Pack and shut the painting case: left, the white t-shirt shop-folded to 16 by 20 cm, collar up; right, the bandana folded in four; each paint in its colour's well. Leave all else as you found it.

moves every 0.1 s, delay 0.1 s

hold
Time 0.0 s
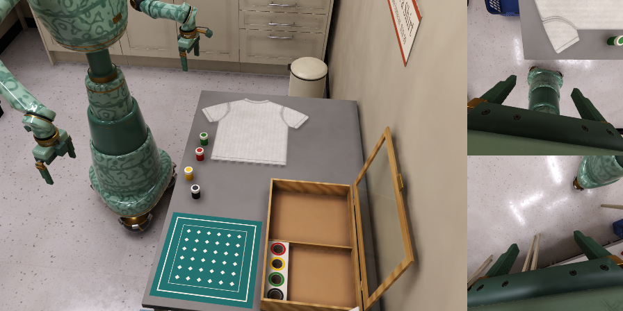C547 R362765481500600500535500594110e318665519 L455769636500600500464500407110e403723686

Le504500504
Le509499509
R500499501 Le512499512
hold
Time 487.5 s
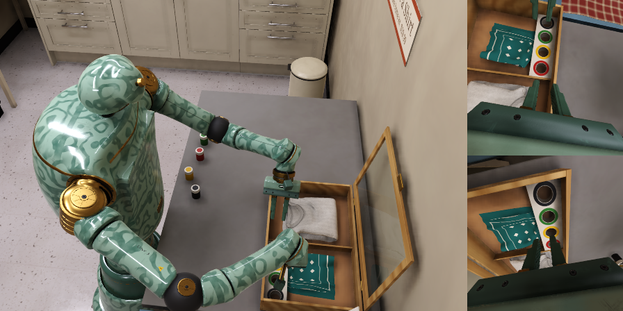C547 R535795413503594533400500508019e470735360 L532793453489585448403501523024e486764525

R474493525501494500500 L474495540500506501500
R472494531500494500506 L474495540500506501505
R471495537500493501500e505496504 L474496541500506501500
R470495541500493501506 L474497541500506501505
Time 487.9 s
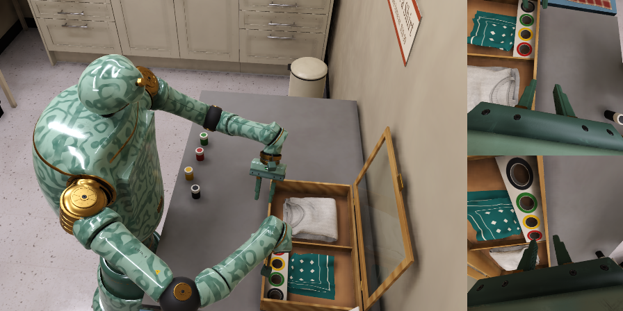C547 R523792425500594535400501498031e468735357 L521791470485585450405501530034e480766543

R469495544500493500500 L473497541500506501500
R469496545500494500506 L472497541500506501505
R469497544500494500500 L472498540500506501500
R469498542500493501503 L473499540500506501500
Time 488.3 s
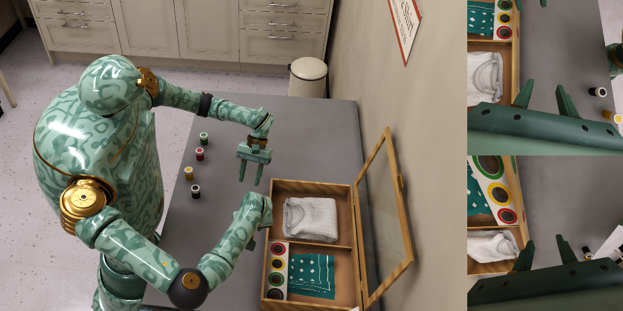C547 R510790444497594534401501488043e472734362 L509790488480585451408501538044e472765561

R470499539500493501500 L473500539500506501500
R470500537500493500500 L472501538499507501504e471490531
R470502536500492500500 L471502538499508501500e470489529
R469503536500492500503 L470503538500508500500e469485529
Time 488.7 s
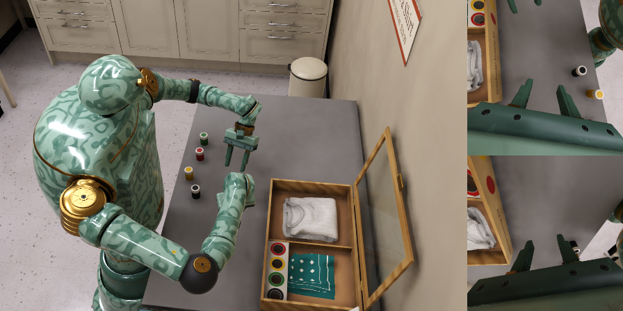C547 R497790462493594533402500478046e477735372 L497790505476585453412500547048e460760577

R469504535500492500500 L470505537500508500500e468482528
R469505536501492500500 L469506537500509501503e467479526
R470507535501492500500 L469507537500508501500e467478523
R471508534500492500504 L470508536500508500500e468477520
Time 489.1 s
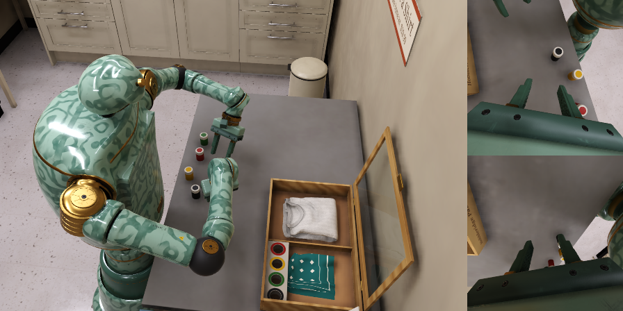C547 R483792477489594532406500466049e481738385 L484792521470585457418500557051e446753589

R472509532500493500500 L473508533500508500500e471479516
R475509529500493500500 L476509531500507501503
R479508524500495500500 L479509526500505501500
R482509520500496500500 L482509522500504500500
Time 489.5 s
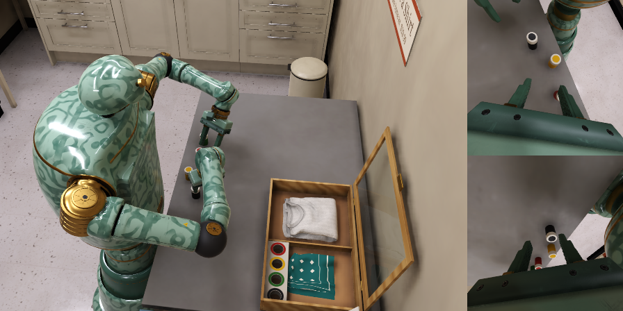C547 R472797491485594530410500456053e482741399 L473796536465585460424500565054e433744596

R486510517 L486511518
R489511513 L489512514
R492510509 L491511510
R494507507 L494508507
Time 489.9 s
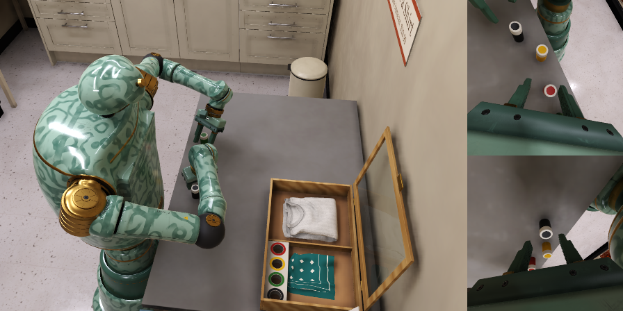C547 R466801498484594530411500454053e481745408 L467801543465585460426501567054e423745596

R497504504 L497504504
R499501501
hold
hold
hold
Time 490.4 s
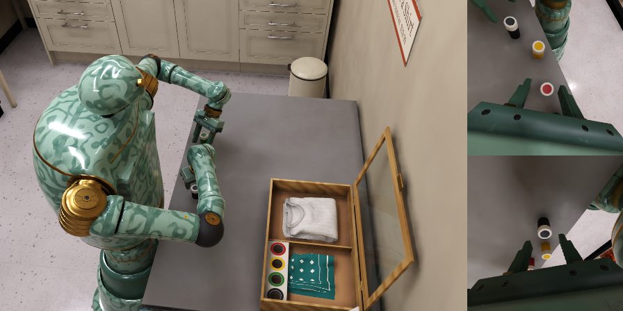C547 R465803499484594530411500454053e480746410 L466803544465585461426500567054e420746596

hold
R499502500 L498502501
R499505501 L497505502
R498507502 L495508503
R497509502500500500497 L495510503501501501496
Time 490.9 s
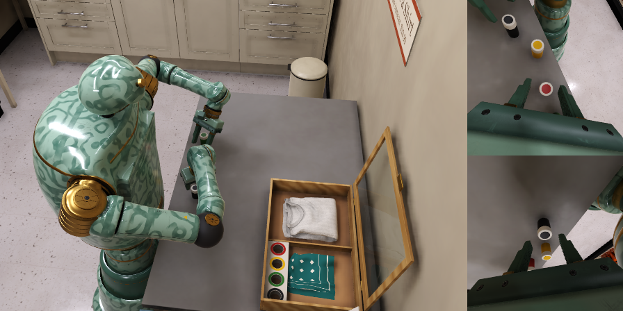C547 R465804500484594530411500454053e480747410 L465804545465585461426500567054e420746596

R497510501 L496511502
R499511500 L498511501500500500497
R500511500501500500497 L499512500
R499510500501500500495 L500512500
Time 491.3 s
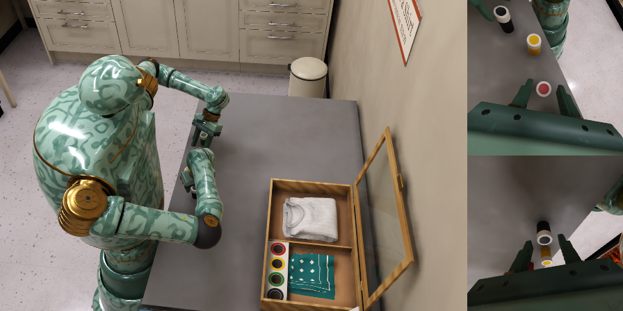C547 R464809500484594530411500454047e479750411 L464809546464585461427500568047e418749594

R500508499500500500500 L500510500e498509495
R500506499 L500507500e498508495
R499503500
hold
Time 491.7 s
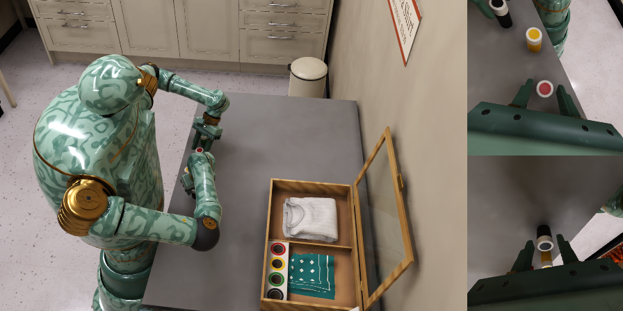C547 R464812500484594531411500454045e477752411 L464813546464585461427500568047e418752592

hold
hold
R500499500500500500496 L500500500500500500496
hold
R500500500500500500496 L500500500500500499496
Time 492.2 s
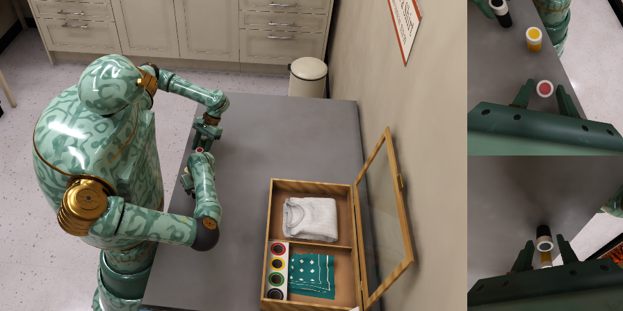C547 R464812500484594531411500454041e477752411 L464813546464585461427500568043e418752592

hold
R500499500500500500496 L499500500500500500496
R500499500
R500500500500500500496 L500500500500500500496
